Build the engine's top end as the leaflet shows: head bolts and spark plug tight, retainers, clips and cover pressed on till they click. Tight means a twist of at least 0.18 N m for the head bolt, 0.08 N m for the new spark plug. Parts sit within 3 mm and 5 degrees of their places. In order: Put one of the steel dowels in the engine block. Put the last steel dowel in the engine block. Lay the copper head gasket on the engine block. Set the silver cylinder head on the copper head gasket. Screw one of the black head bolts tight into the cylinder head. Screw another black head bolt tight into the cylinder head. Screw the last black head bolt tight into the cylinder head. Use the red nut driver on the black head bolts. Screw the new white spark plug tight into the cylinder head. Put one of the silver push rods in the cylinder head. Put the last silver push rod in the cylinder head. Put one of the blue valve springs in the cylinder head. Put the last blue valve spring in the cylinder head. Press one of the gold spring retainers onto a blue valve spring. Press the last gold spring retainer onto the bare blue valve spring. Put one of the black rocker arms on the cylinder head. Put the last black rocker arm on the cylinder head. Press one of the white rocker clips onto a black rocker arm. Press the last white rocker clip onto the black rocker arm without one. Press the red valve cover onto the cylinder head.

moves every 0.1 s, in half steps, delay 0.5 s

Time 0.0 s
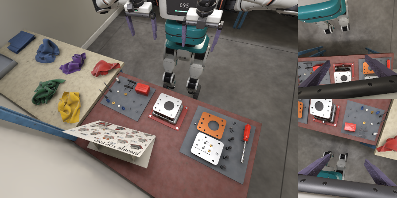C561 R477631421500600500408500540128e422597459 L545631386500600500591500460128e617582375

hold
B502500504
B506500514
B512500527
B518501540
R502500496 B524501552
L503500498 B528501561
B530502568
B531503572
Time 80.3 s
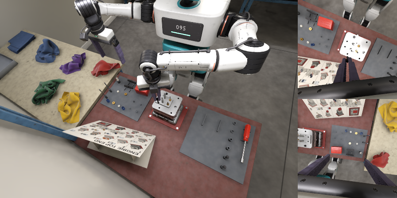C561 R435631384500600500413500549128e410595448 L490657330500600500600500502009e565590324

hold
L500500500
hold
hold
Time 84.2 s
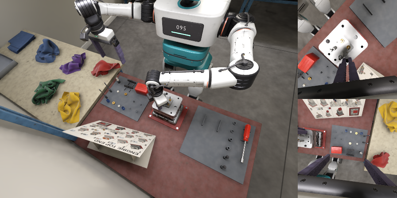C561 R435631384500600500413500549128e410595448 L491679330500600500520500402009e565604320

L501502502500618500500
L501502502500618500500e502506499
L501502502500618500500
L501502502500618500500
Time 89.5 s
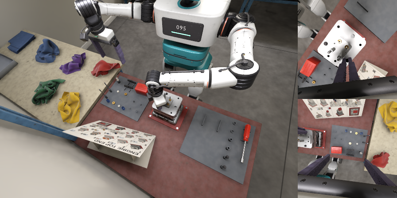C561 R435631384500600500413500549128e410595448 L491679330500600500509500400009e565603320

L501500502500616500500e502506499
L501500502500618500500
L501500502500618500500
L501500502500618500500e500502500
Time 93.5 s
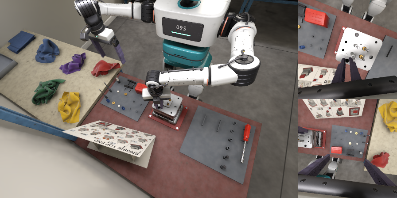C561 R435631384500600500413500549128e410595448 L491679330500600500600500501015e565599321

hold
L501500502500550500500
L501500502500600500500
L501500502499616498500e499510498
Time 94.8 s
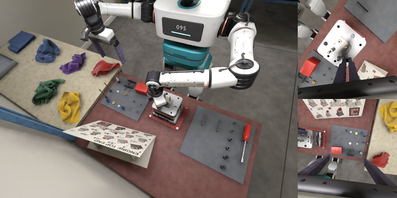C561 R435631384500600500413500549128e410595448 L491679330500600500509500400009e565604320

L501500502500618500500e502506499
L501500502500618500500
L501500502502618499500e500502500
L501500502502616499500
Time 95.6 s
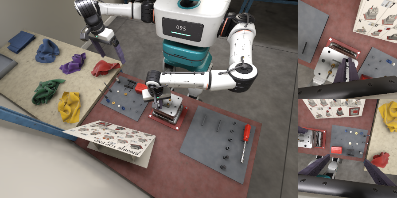C561 R435631384500600500413500549128e410595448 L491679330500600500401500513009e565606320

L501500502500524500506
hold
hold
hold
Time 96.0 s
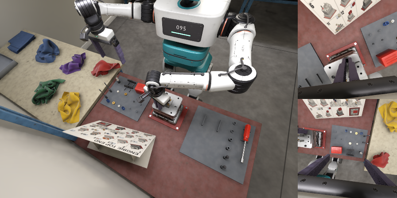C561 R435631384500600500413500549128e410595447 L491679330500600500440500580009e565608320

hold
hold
hold
hold
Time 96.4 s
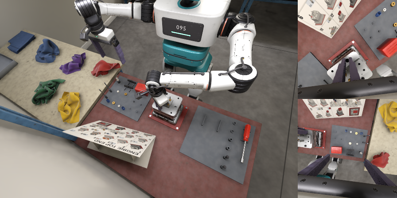C561 R435631384500600500413500549128e410595448 L491679329500600499449501586023e566607320

hold
L500500500500492500500
L500498500500450500500
L500496500500406500500
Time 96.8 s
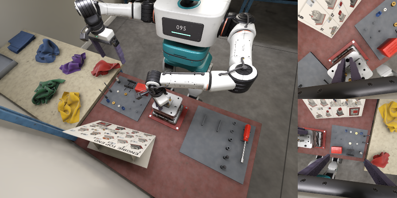C561 R435631384500600500413500549128e410595448 L491679330500600500449500586014e565607320

L500494500500386500500e498492501
L500492500500382500500
L500492500500382500500e501486502
L500496500500382500500e501488502
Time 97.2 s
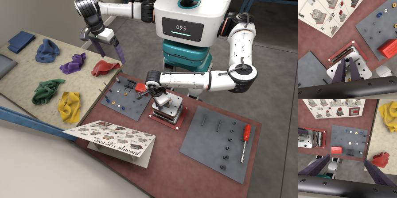C561 R435631384500600500413500549128e410595448 L491679330500600500435500576015e565607320

L498498501501382502500
L499500506501384502500e498492501
L499500508502384499500
L498500507503382500500
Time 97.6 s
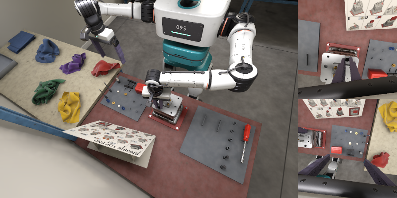C561 R435631384500600500413500549128e410595448 L491678330500600500400500499015e565605320

L498500504501382502500e498492501
L501500502500382500500
L499500506501382502500e497488502
L498500507503382500500
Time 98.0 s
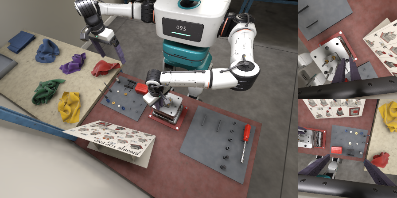C561 R435631384500600500413500549128e410595447 L491678329500600499438500421014e565604320

L498504507503382500500e497492502
L500506503500382500500
L500506500500382500500e500488503
L500506500500388500500
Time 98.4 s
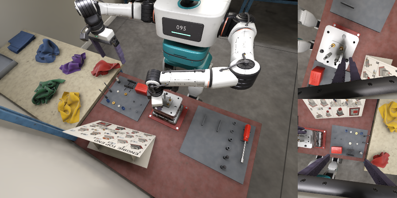C561 R435631384500600500413500549128e410595447 L491678329500600499524499403014e565602321

L500504500500416500500
L500502500501448502485
L500500500501476502500
L500500500500494500500
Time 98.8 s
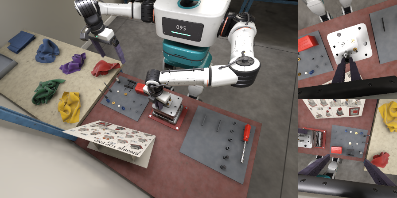C561 R435631384500600500413500549128e410595448 L491679330500600500591500458015e565600321

hold
hold
hold
hold
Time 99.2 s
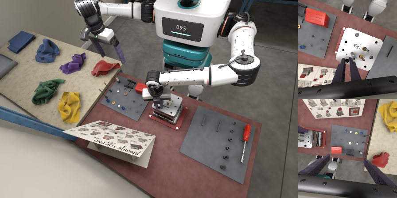C561 R435631384500600500413500549128e410595448 L491679330500600500600500502015e565599321

hold
L501500502500550500500e500500500
L501500502500600500500
L501500502499616498500
L501500502499618498500e499510498
L501500502502618499500
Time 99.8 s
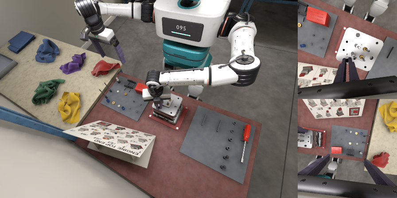C561 R435631384500600500413500549128e410595448 L491679330500600500600500501009e565599321

L501500502502618499500e502506499
L501500502500618500500
L501500502500618500500
L501500502500618500500e499510498
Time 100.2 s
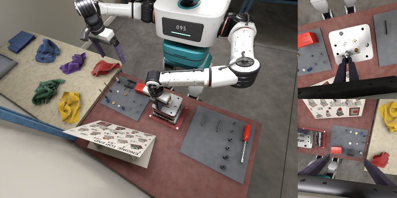C561 R435631384500600500413500549128e410595448 L491679330500600500569500428009e565601321

L501500502500618500500
L501500502500618500500
L501500502500618500500e502508499
L501500502500618500500
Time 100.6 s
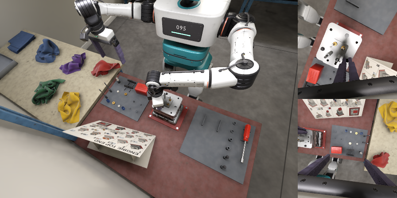C561 R435631384500600500413500549128e410595448 L491679330500600500487500401009e565604320

L501500502500618500500e500502500
L501500502500618500500
L501500502500618500500
L501500502500618500500e502506499
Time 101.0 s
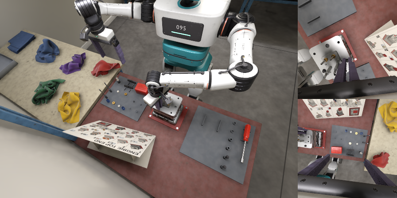C561 R435631384500600500413500549128e410595448 L491679330500600500414500448009e565606320

L501500502500612500500
L501500502500584500500
L501500502500552500515
L501500502500526500506
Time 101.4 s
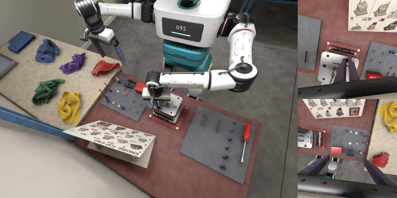C561 R435631384500600500413500549128e410595447 L491679330500600500403500524009e565606320

hold
hold
L499500506
hold
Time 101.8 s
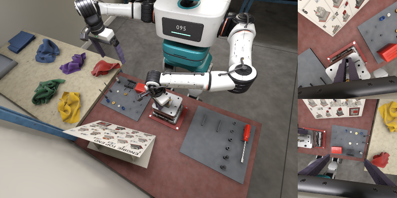C561 R435631384500600500413500549128e410595448 L491679330500600500446500584009e565608320

L500500500502490499500
L500498500502450499500e498492501
L500496500500406500500
L500492500498386501500
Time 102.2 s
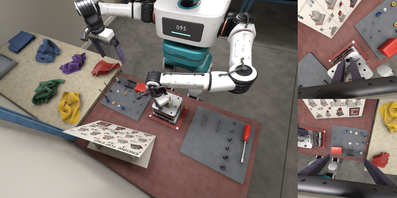C561 R435631384500600500413500549128e410595448 L491679330500600500449500586014e565608320

L500490500500382500500e501486502
L499492498500382500500e500480503
L500498500500382500500
L500500500500382500500
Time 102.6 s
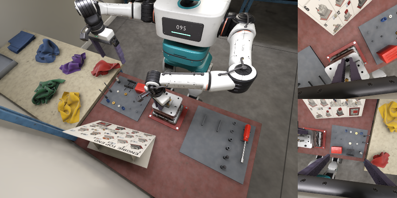C561 R435631384500600500413500549128e410595448 L491679330500600500421500562015e565607320

L499500506503382500500e498492501
L499500508503382500500
L498500507500382500500
L498500504500382500500e495488504
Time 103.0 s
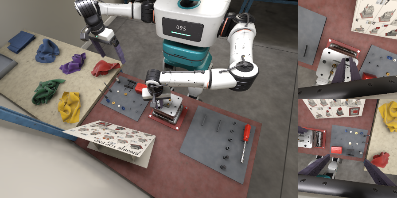C561 R435631384500600500413500549128e410595447 L491678329500600499403500477015e565605320

L500500503501382502500
L499500506503384500500
L498500507503384500500e495488504
L498504507501382502500
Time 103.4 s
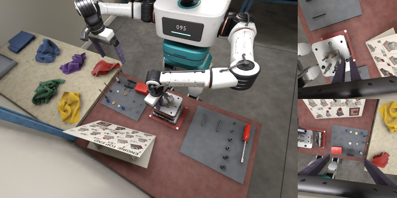C561 R435631384500600500413500549128e410595448 L491678330500600499458499409014e565603320

L500506503501382502500
L502508499501382502500e498494501
L502508499502388499500e495490504
L500504500500416500500e497492502
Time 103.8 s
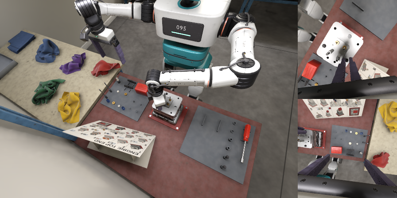C561 R435631384500600500413500549128e410595448 L491678330500600500544500410015e565600321

L498500501500448500485
L500500500500474500500
hold
hold
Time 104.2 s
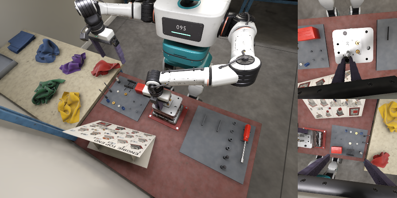C561 R435631384500600500413500549128e410595448 L491679330500600500595500467015e565599321

hold
hold
hold
hold
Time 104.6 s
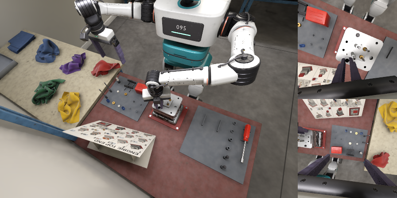C561 R435631384500600500413500549128e410595448 L491679330500600500600500502015e564598322

L503500500500550500500
L503500500500600500500e503508498
L501500502502618499500
L501500502502618499500
L501500502500618500500e500510497
L501500502500620500500
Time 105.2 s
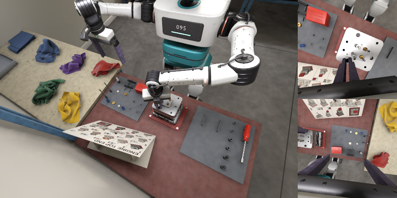C561 R435631384500600500413500549128e410595448 L491679330500600500599500487009e565599321

L501500502500620500500
L501500502500620500500e502506499
L501500502500618500500
L501500502500618500500
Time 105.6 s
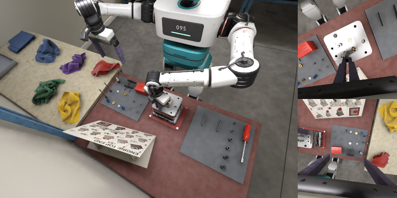C561 R435631384500600500413500549128e410595448 L491679330500600500553500415009e565601321

L501500502500620500500e499512498
L501500502500620500500
L501500502500620500500e500502500
L501500502500618500500
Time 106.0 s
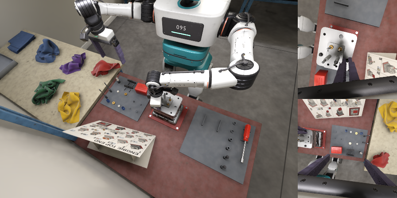C561 R435631384500600500413500549128e410595448 L491679330500600500466500406009e565603320

L501500502500618500500
L501500502500620500500
L501500502500620500500e500502500
L501500502500614500500
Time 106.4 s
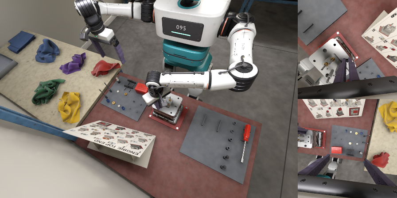C561 R435631384500600500413500549128e410595448 L491679330500600500405500468009e565605320

L501500502500586500500
L501500502500552500514
L501500502500526500506
hold
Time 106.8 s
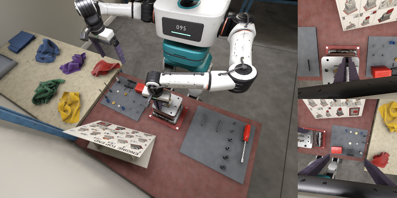C561 R435631384500600500413500549128e410595448 L491679330500600500416500554009e565607320

hold
hold
L500500500
L500500500500492500500
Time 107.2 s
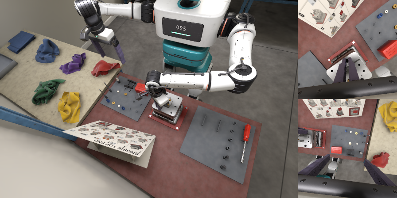C561 R435631384500600500413500549128e410595447 L491680330500600500448500586017e565608320

L500498500500450500500
L500496500500406500500e498488501
L500492500500386500500
L500488500500382500500
L500492500500382500500e501488502
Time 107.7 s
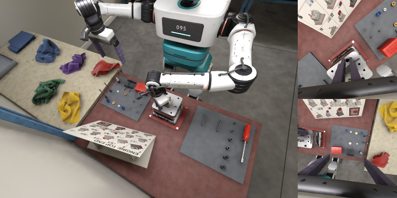C561 R435631384500600500413500549128e410595447 L491680330500600500448500585015e565608320

L502496499500382500500e501486502
L500500500500382500500
L499500506503382500500e498494501
L498500507503384500500
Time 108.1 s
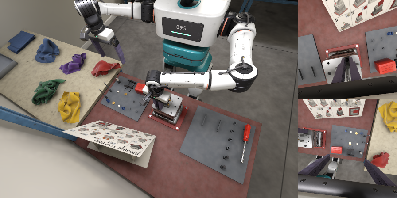C561 R435631384500600500413500549128e410595448 L491678330500600500405500532015e565606320

L498500507500384500500e495486504
L498500504500382500500
L501498502501382502500
L499500506503382500500e501492502
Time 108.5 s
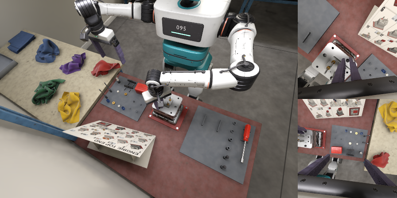C561 R435631384500600500413500549128e410595447 L491678329500600499416499446014e566604320

L498500507503382500500
L498504507502382499500e495490504
L500508503500382500500
L499510498500382500500e495490504
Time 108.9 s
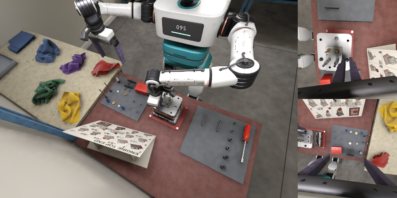C561 R435631384500600500413500549128e410595448 L491678329500600499490499401014e566602320

L502508499500388500500e500488503
L500504500500416500500e500490503
L500502500500448500485
L500500500500476500500
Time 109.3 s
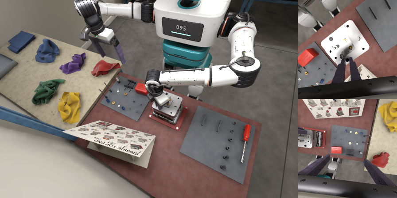C561 R435631384500600500413500549128e410595448 L491678330500600500572500430015e565600321

hold
hold
L501500502500500500500
hold
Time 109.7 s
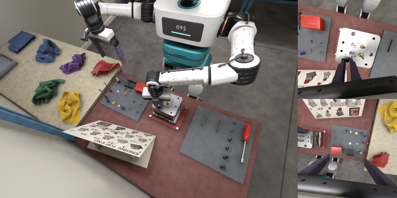C561 R435631384500600500413500549128e410595448 L491680330500600500600500495015e564598322

hold
hold
L503500500500550500500
L503500500500600500500
L501500502502616499500e500512497
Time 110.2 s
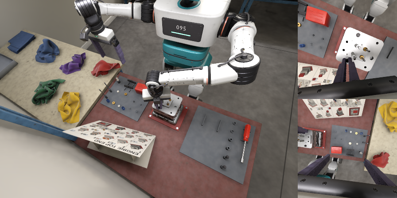C561 R435631384500600500413500549128e410595447 L491680330500600500600500502009e564598322

L501500502502618499500
L501500502500618500500
L501500502500618500500e503508498
L501500502500618500500
L501500502500618500500
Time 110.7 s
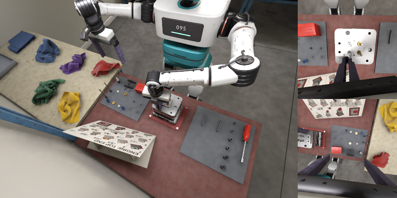C561 R435631384500600500413500549128e410595448 L491680330500600500584500446009e565600321

L501500502500618500500e502506499
L501500502500618500500
L501500502500618500500
L501500502500616500500e502506499
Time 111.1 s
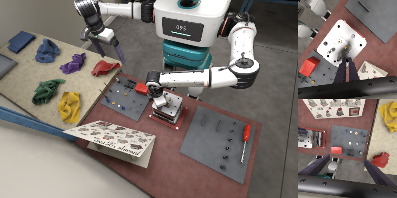C561 R435631384500600500413500549128e410595448 L491680330500600500510500401009e565602321

L501500502500616500500
L501500502500618500500
L501500502500618500500e502508499
L501500502500618500500
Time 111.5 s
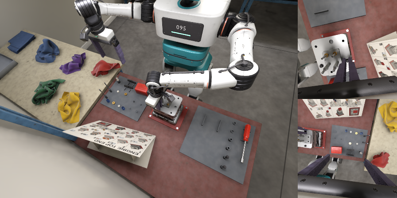C561 R435631384500600500413500549128e410595448 L491680330500600500429500430009e565605320

L501500502500618500500
L501500502500618500500e500502500
L501500502500616500500
L501500502500612500500
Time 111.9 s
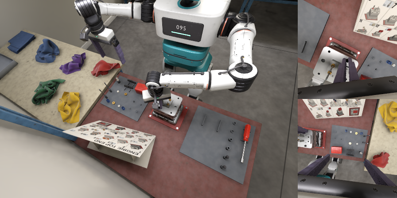C561 R435631384500600500413500549128e410595448 L491680330500600500401500511009e565606320

L503500500500584500500
L503500500500550500500
L501500502500524500500
hold
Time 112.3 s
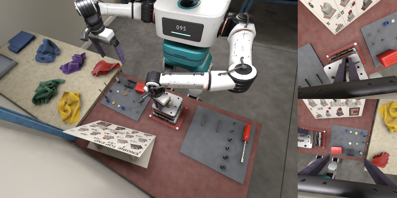C561 R435631384500600500413500549128e410595447 L491680330500600500446500584009e565607320

hold
L501500502500502500515
L501500502500502497506
Le497492502
